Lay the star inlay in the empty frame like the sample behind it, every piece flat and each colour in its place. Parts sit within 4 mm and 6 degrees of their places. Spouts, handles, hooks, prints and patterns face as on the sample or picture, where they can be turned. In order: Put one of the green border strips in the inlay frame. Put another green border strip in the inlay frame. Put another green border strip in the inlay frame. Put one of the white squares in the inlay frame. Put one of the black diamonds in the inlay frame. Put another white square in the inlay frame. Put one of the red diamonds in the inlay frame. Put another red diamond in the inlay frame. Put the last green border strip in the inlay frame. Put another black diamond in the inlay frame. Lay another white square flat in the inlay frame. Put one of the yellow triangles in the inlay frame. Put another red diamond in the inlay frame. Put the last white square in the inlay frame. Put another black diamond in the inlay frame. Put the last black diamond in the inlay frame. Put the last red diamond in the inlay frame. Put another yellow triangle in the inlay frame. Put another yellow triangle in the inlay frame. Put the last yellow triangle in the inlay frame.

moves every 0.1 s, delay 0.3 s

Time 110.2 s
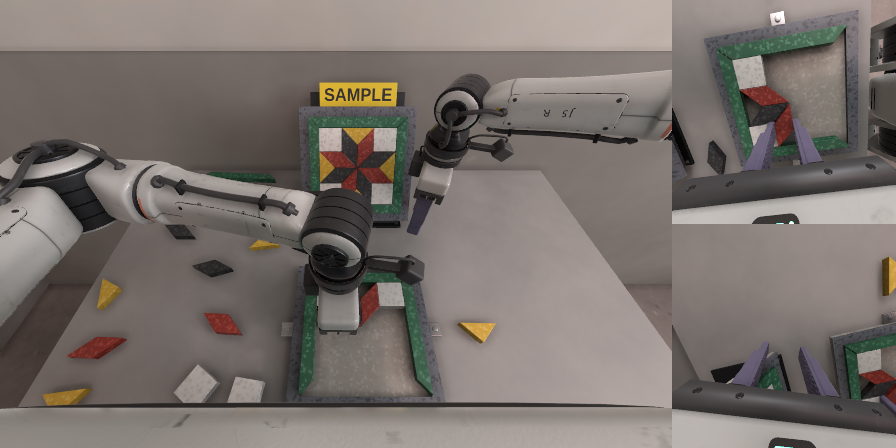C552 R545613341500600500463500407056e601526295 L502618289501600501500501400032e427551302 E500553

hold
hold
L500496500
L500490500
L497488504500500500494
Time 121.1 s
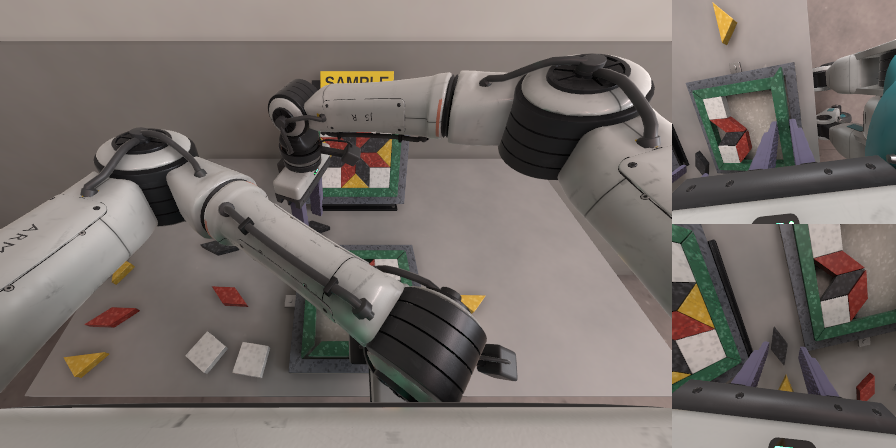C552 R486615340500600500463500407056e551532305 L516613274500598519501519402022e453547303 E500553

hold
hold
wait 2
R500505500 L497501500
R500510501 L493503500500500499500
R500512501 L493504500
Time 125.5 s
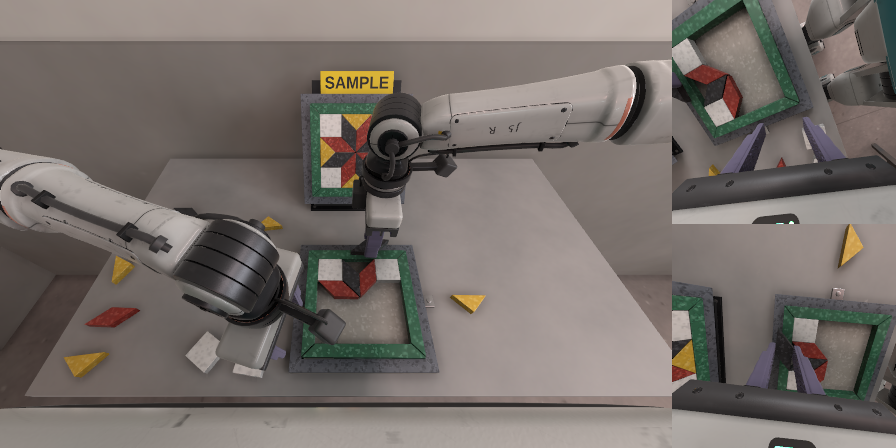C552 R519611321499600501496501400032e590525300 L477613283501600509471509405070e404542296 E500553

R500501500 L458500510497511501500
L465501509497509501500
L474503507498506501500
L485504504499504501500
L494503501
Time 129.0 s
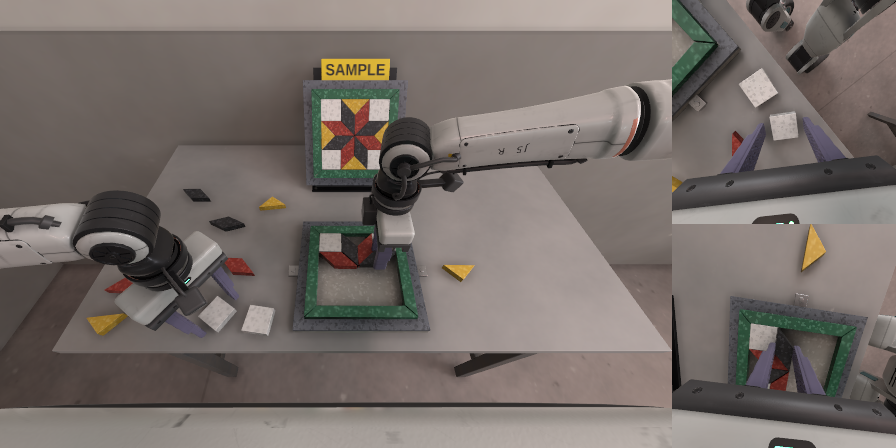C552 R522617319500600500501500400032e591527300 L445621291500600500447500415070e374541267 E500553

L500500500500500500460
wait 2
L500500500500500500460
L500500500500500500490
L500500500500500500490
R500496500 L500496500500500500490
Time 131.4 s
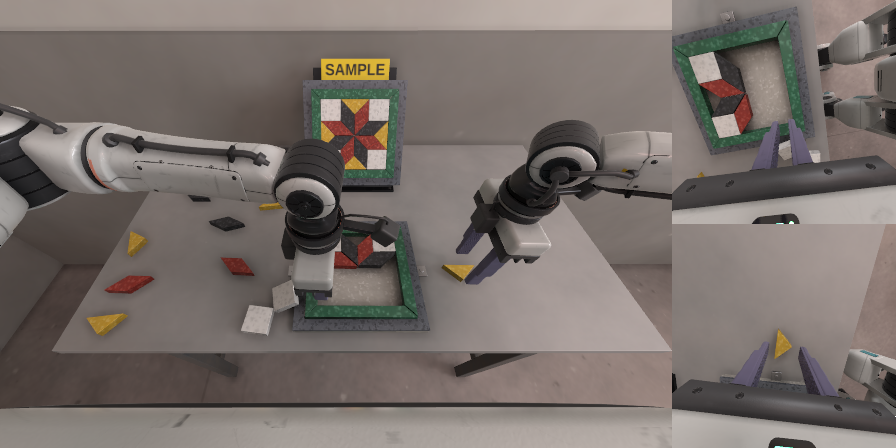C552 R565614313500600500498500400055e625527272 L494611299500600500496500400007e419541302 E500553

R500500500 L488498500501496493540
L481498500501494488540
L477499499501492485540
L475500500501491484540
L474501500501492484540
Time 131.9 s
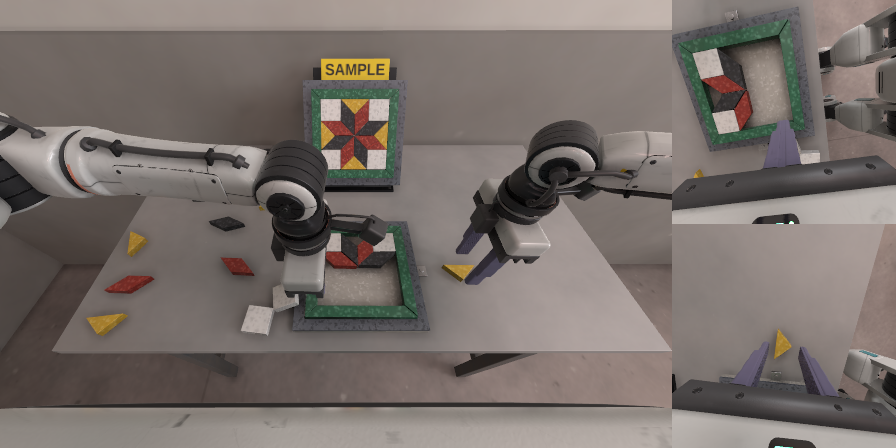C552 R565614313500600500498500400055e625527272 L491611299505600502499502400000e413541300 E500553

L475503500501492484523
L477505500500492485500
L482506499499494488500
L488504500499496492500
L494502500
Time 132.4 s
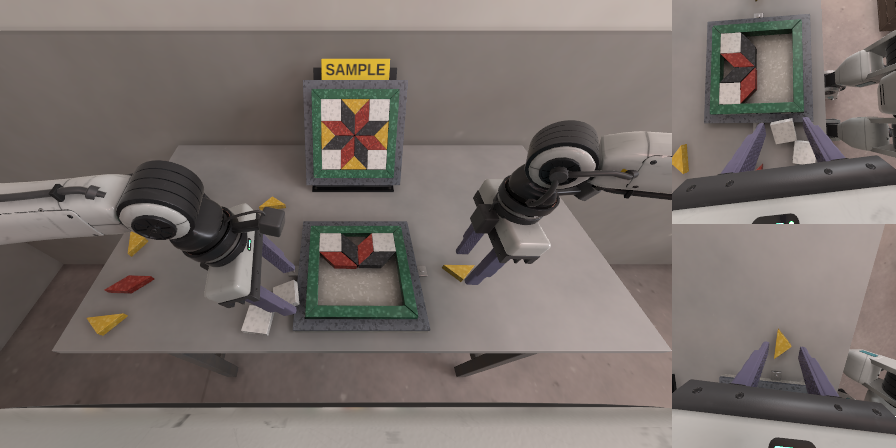C552 R565614313500600500498500400055e625527272 L478611298534594507515502401069e382546277 E500553

L498501500500500499500
hold
hold
hold
L503505502496501505500
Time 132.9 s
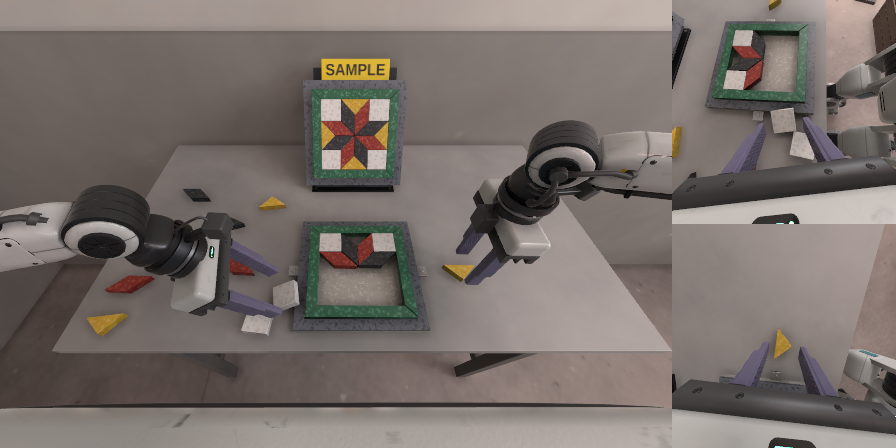C552 R565614313500600500498500400055e625527272 L472613298546588509521499402069e372546263 E500553

L507509503493502509500
L508512503494502508500
L506512501496501506500
L503509499
L502506500
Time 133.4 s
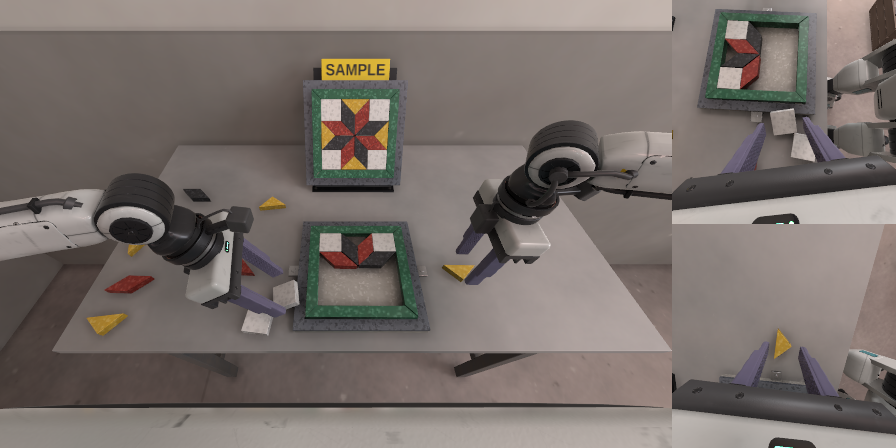C552 R565614312500600500498500400055e625527272 L474615299539592502519494402069e377547270 E500553

hold
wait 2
L500500500500501500460
L500500500500501500460
L500500500500500500460
hold
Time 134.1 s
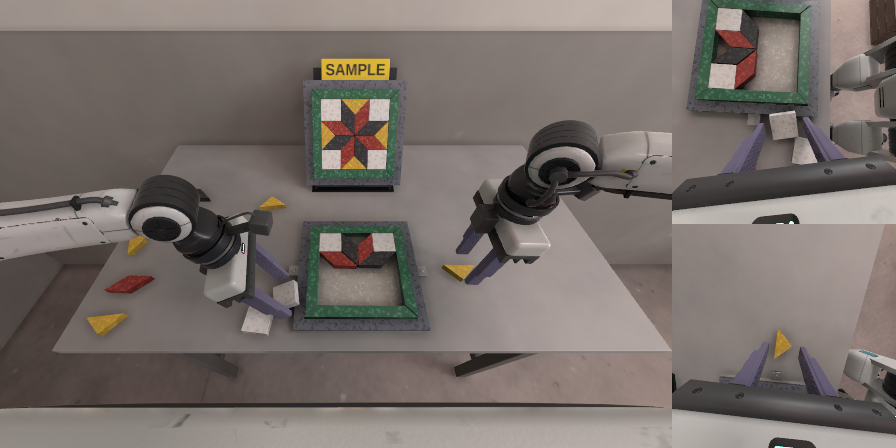C552 R565614313500600500498500400055e625527272 L476619299535594500519492402069e381549275 E500553

L500500500500500500460
L500500500500500500460
L500500500500500500490
L500500500500500500490
L500496500500500501490
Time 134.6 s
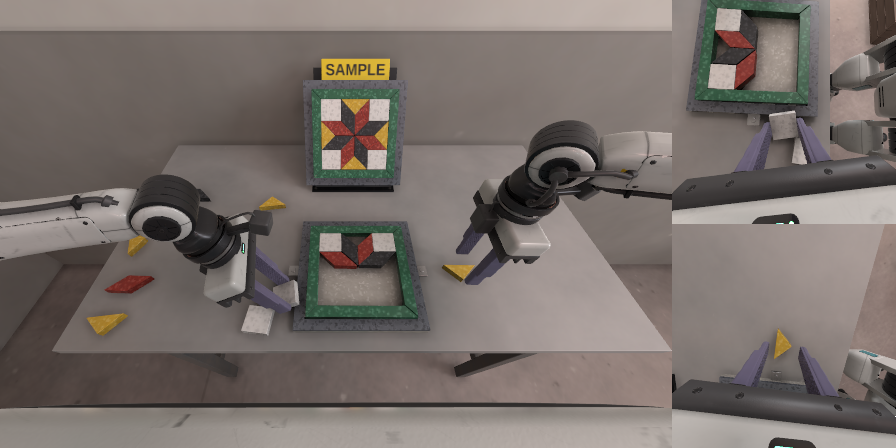C552 R565614313500600500498500400055e625527272 L476619299535594499519492402047e381549275 E500553

L500490500501501502500
L504485500501503506500e511489516
L509484500502506511500
L517487501502508515500
L526491500502509516500
L532495500502508515500
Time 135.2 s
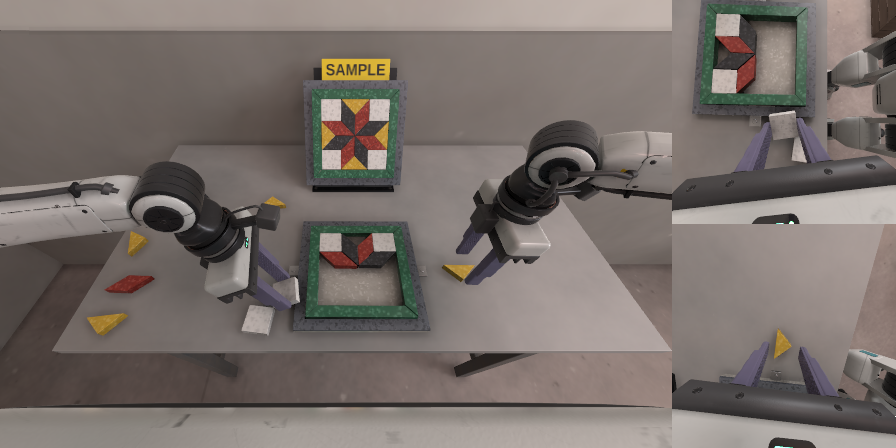C552 R565614313500600500498500400055e625527272 L477614299529596500516495401047e383547279 E500553

L534499501501507513500
L531501500501505508500
L525503500501502503500
L517503500
L509502500
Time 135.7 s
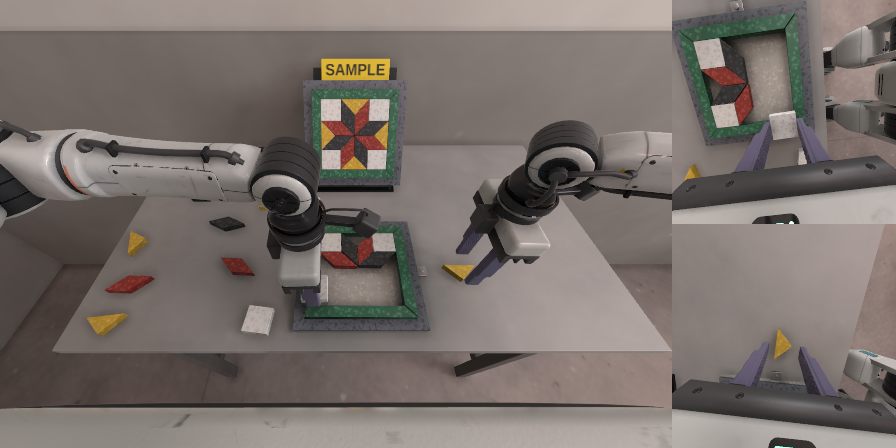C552 R565614313500600500498500400055e625527272 L492611299501600500502500400047e413542300 E500553

L504501500
hold
hold
L500500500
hold
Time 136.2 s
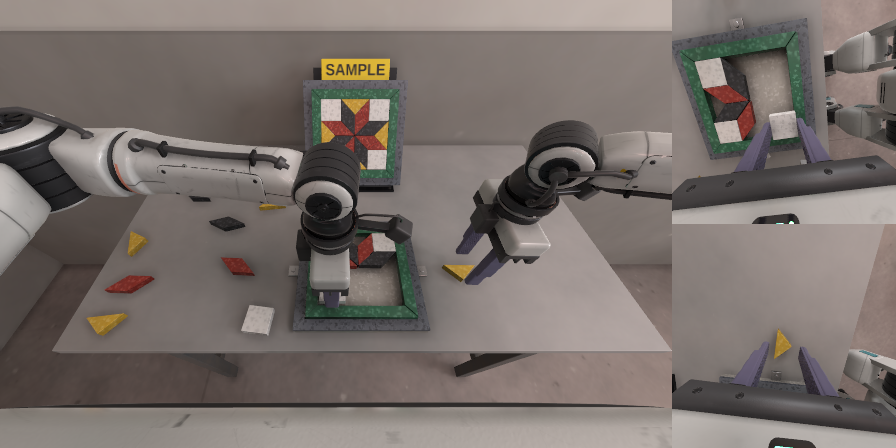C552 R565614313500600500498500400055e625527272 L499612300500600501501501400047e423542303 E500553

hold
R500505500 L498502501
R500511500 L496504502
R500514500 L497505502
R500513500500499500500 L499505501
R500510500 L500506500
R500506500 L500506499
L499505499
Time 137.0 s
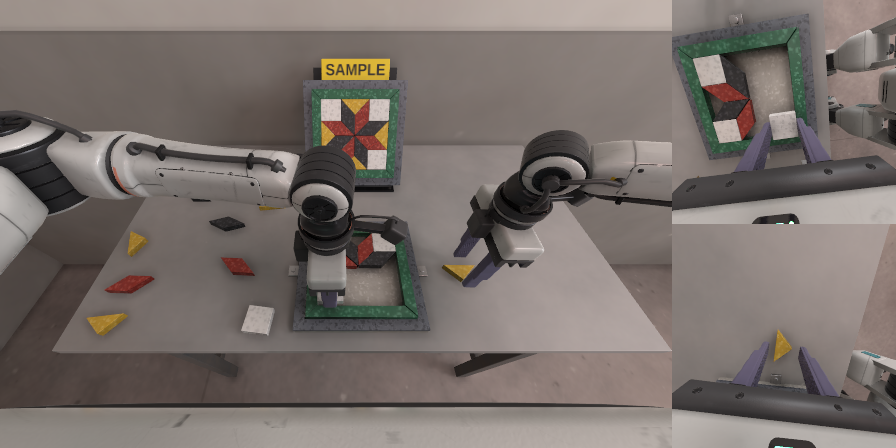C552 R565618313500600500498500400055e625528273 L498614300500600500501500400047e422543302 E500553

L498505499
hold
hold
hold
R500500500500500500460 L500500500500500500510
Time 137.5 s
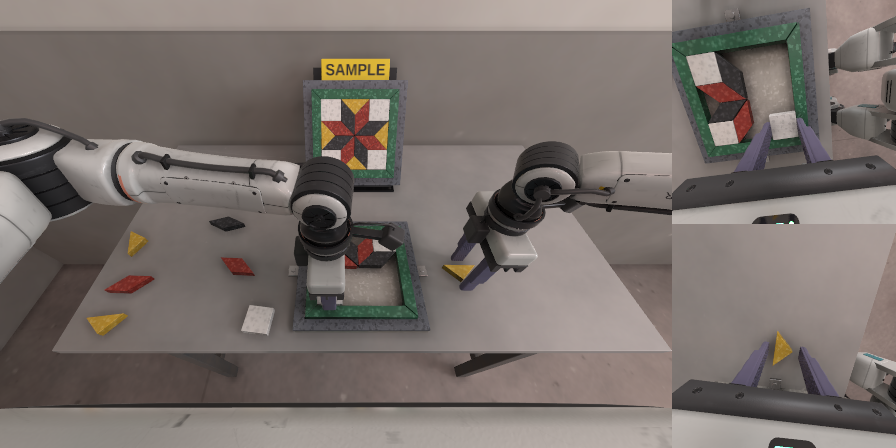C552 R565621313500600500499500400055e624530273 L497617300500600500501500400047e422545302 E500553

R500500500500500500460 L500500500500500500508
R500500500500500500460
hold
R500500500500500500460
R500500500500500500468
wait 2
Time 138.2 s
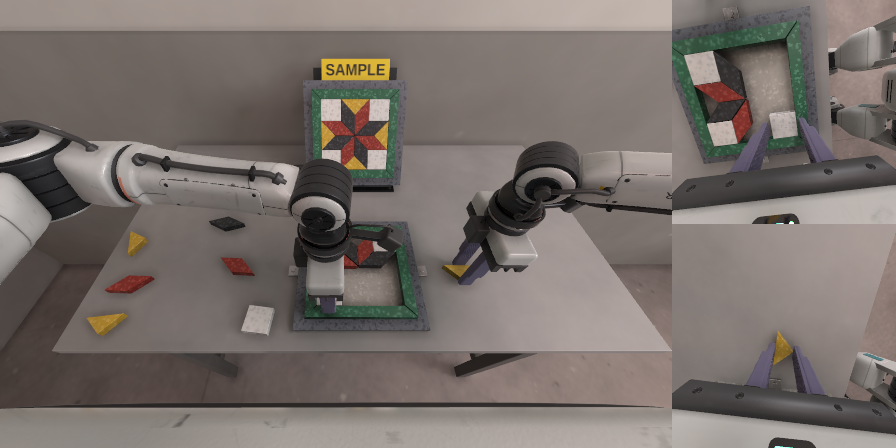C552 R565621313500600500499500400032e624530273 L497618300500600500501500400055e422545302 E500553

R500496500 L500496500
R500490500 L500490500e501492501
R495485502 L495488500e496490500
R485483505 L485492500
R473483510 L471497502
R462486514 L460499503499501500500
R455491517e467493534 L453500503
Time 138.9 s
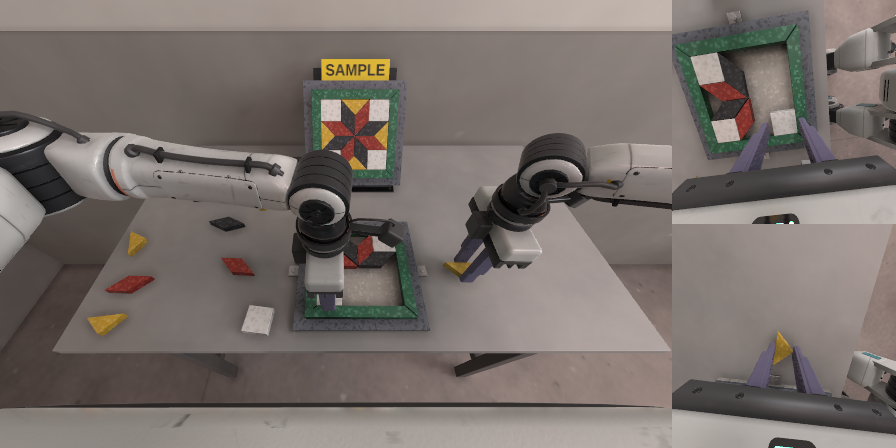C552 R564617313500600500499500400032e624528273 L496614300500600501501501400055e421543302 E500553

R451497518500499501500e462494534 L449500503
R449499518 L447500504500501501500
R449500518 L447500504
R451500518 L447500503
R454500517501499500500 L447500503e461494460
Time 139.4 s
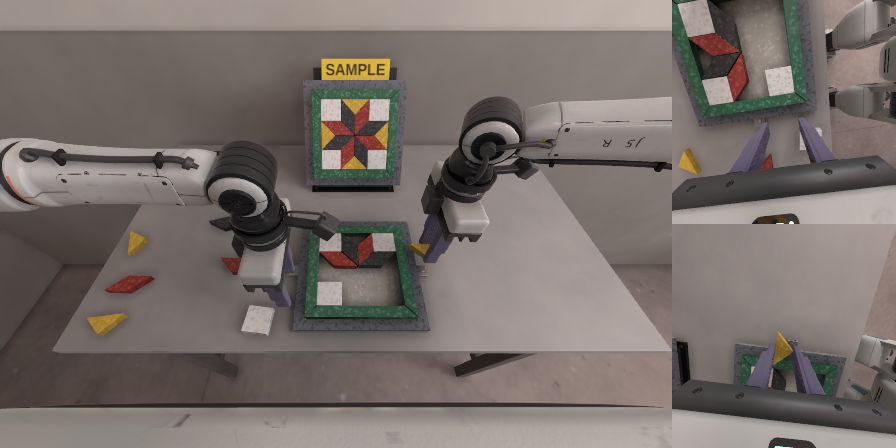C552 R543611321500600499500499400032e609524289 L474613301501600500500500400055e399541293 E500553

R462501513 L447500503e465493458
R472503510 L447500503500501501500e471494458
R483504507 L447500503e474494457
L447500504
R500501500 L447500504
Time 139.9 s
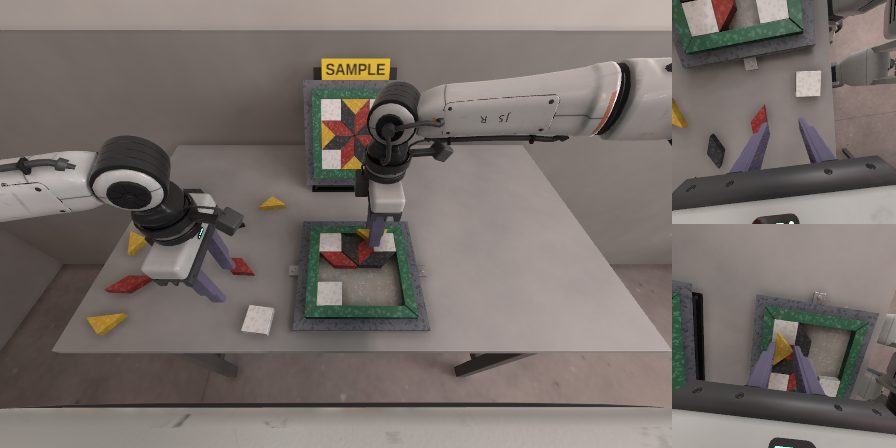C552 R518611329501600499501499400032e585526302 L445613303501600500499500400055e377538271 E500553

L447500503500501500500
L449501503
L452500503
L460501503
R500500500 L471503502
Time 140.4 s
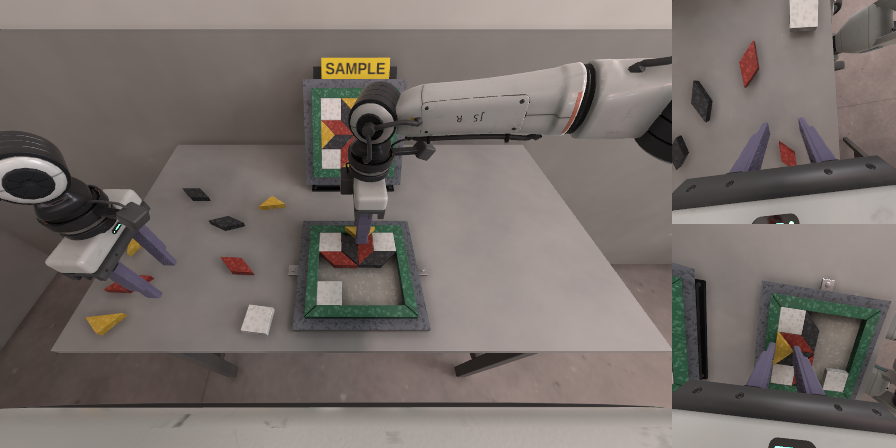C552 R513612331500600500501500400032e581527303 L415613304501600500498500400055e366536248 E500553

L482504501
L493503501500501501500
hold
hold
hold
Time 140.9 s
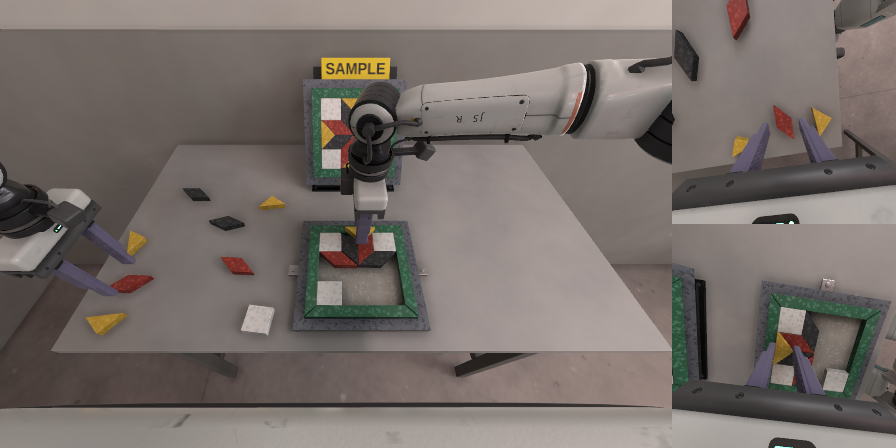C552 R513612331500600500501500400032e581527303 L396614306501600500497500400055e364536238 E500553

hold
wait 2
R497501500 L500505500
R495503500 L500510500500499500500
R496505501 L500513500
R498505501 L500512500
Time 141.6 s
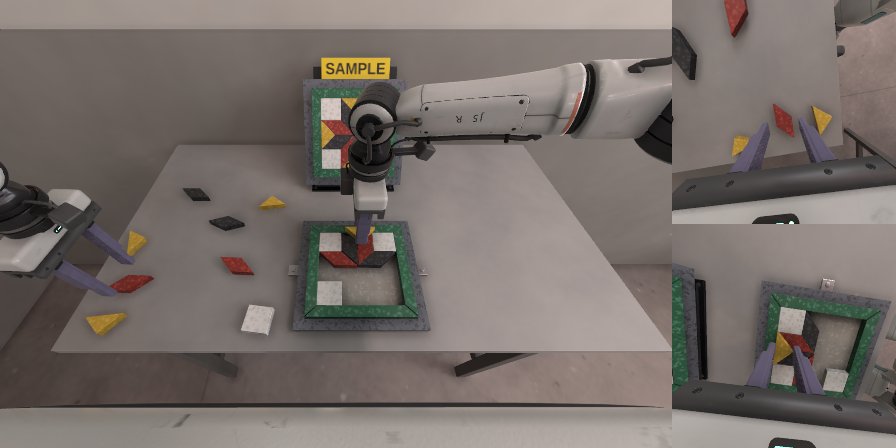C552 R513612331500600500501500400032e581527303 L396614306500600500497500400055e364536238 E500553

R500505500 L500509500
R500506499 L500505500
R500506500 L500502500
R500506501 L500501500
hold
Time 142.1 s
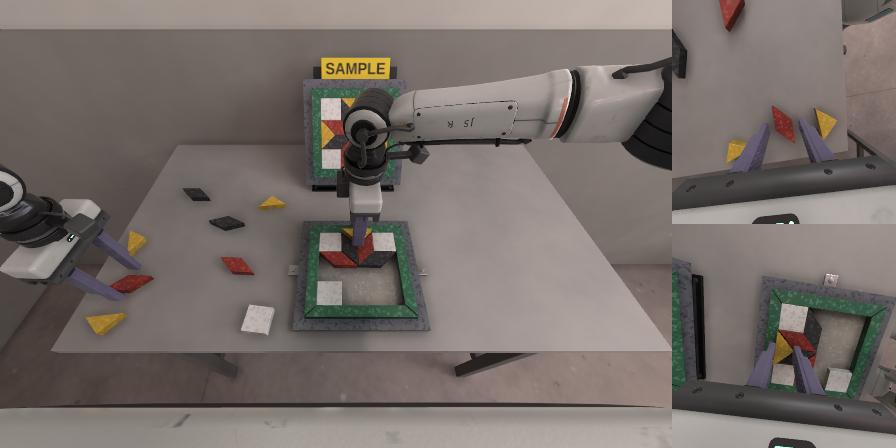C552 R512615331500600500501500400032e579528304 L396620306500600500497500400055e364537239 E500553

hold
hold
R500500500500501500510 L500500500500500500460
R500500500500501500508 L500500500500500500460
L500500500500500500460
R500500501
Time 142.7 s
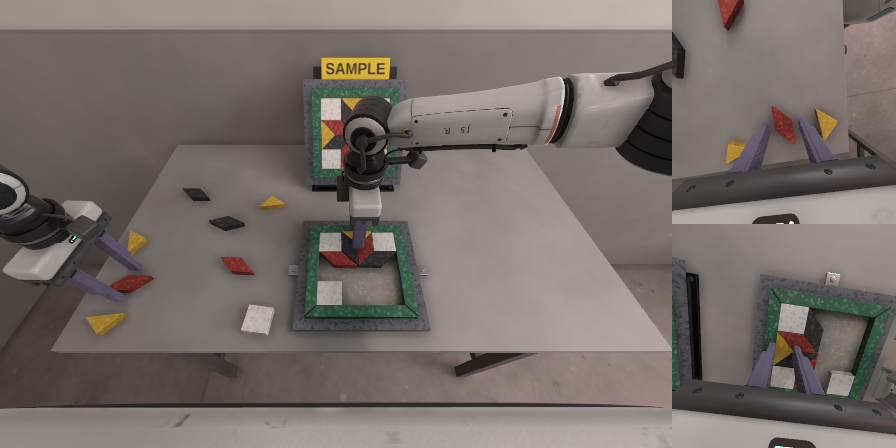C552 R512617331500600500501500400032e579529304 L396621306500600500497500400055e364537239 E500553

L500500500500500500460
L500500500500500500490
R500496499 L500496500500500500490
R500490499 L500490500500500500490
R506489501500500500529 L505485500500499500500
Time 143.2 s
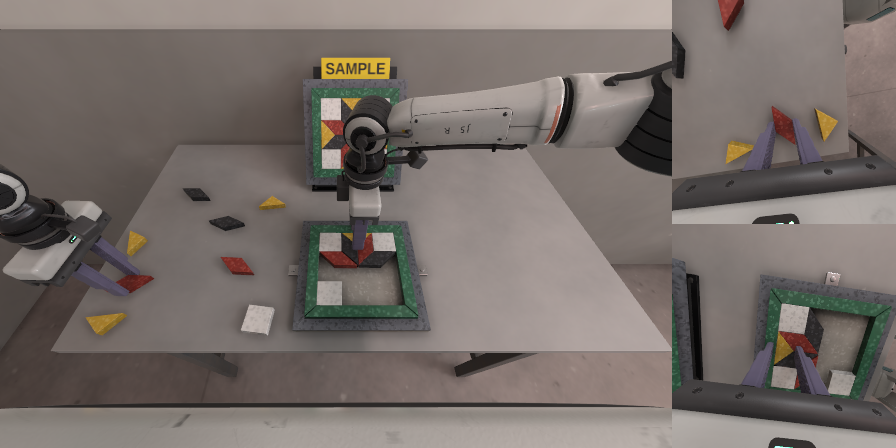C552 R512617331500600500500500400040e579529304 L396621306500600500497500400032e364537239 E500553

R516493503500501500500 L515482500500497500500
R528497506500502500500e522494493 L528483500500494500500
R541499510500503500500 L540486500500492500500
R549500511500504500500 L548491500500491500500
R553501511500505500500 L552497499499490500500e509500535
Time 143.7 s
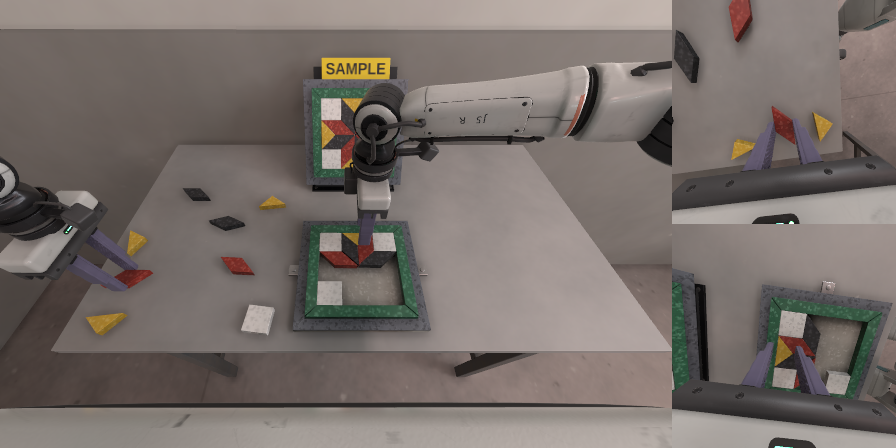C552 R517613332500600500499500400040e582527303 L400614306500600500501500400032e364536240 E500553

R552501511500505500500 L553500499500489500500e513498539
R549500510500504500500 L553500500500488499500e517502540
R541500509500503500500 L553500500500488499500e521503542
R530500507500503499500 L553500499500489499500
R518500504 L552500499500489499500
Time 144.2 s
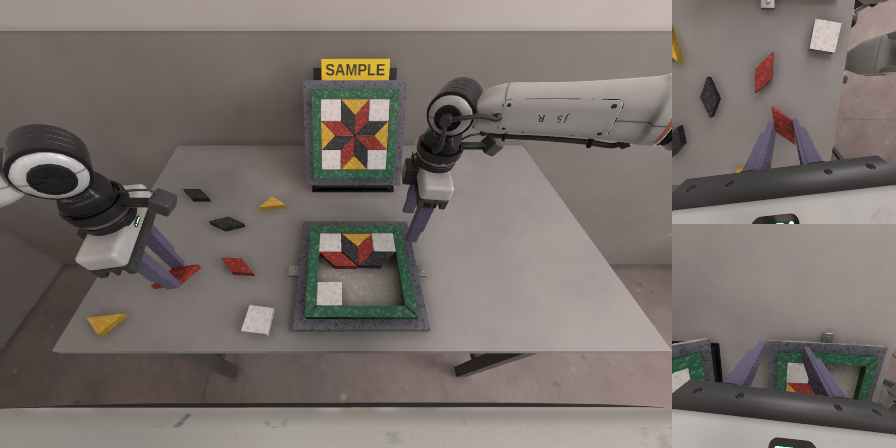C552 R544613338499600500491500400069e600527295 L427611305499600500520501402032e368536256 E500553

R507500502 L552500499500489499500
L553500500500489500500
R500500500 L553499500500489500500
L553499500500489499500e544501533
L553500499500489499500
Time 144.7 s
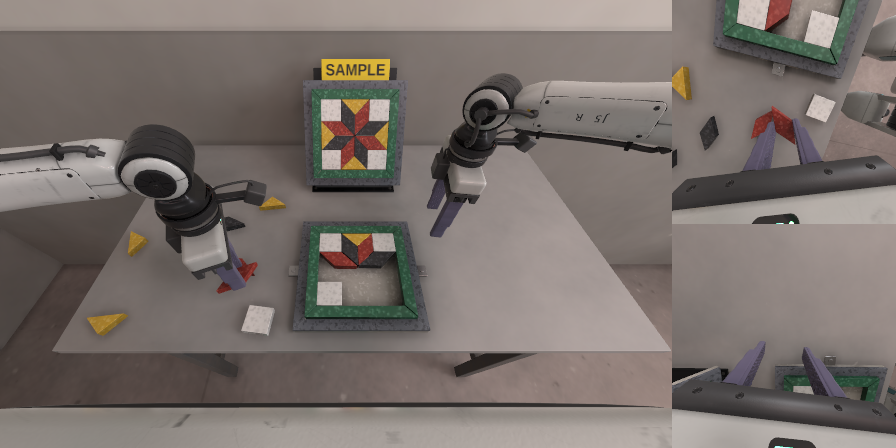C552 R555613341500600500487500401069e608528290 L457611305499600500540500408032e383538280 E500553

L553500499500489499500
L553500499500489499500
L551500500501489499500
L548500500501490499500
L540500499500492499500
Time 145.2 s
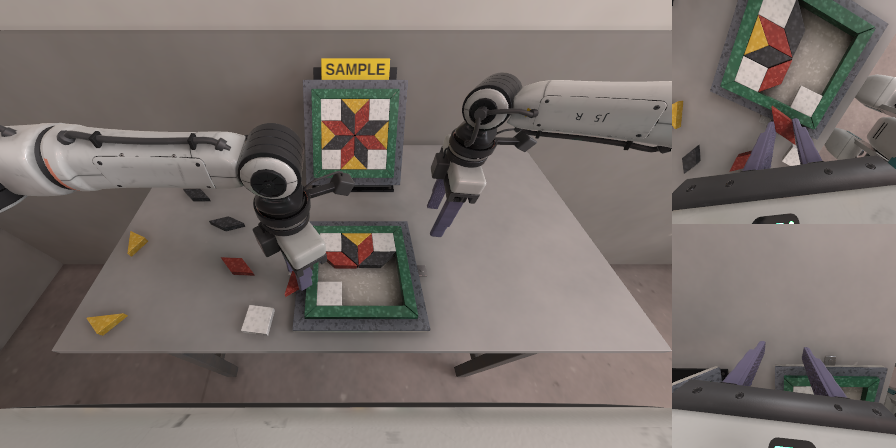C552 R555613341500600500487500401069e608527290 L486611305499600500559500419032e409540298 E500553

L529502499500494499500e528500504
L517503500501496499500
L507502501
L501502501500500500500
hold
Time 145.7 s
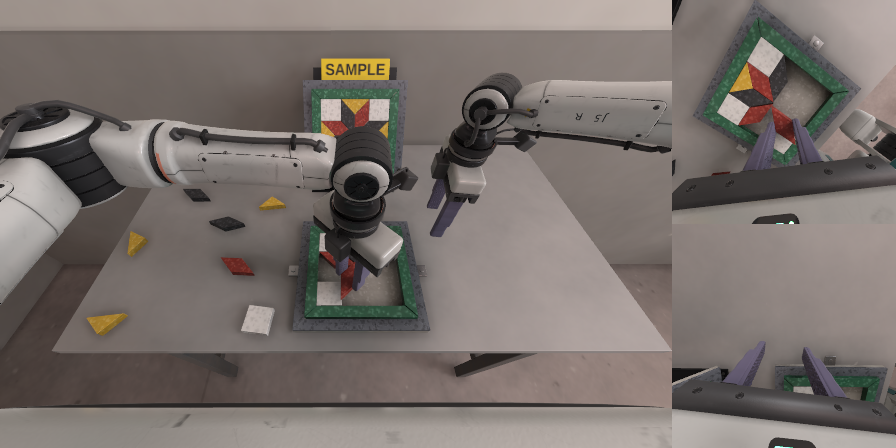C552 R555613341500600500487500401069e608527290 L508612305500600500571500429032e432542304 E500553

L500500500
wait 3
L499501498
L498503497
L498504498
L499505500
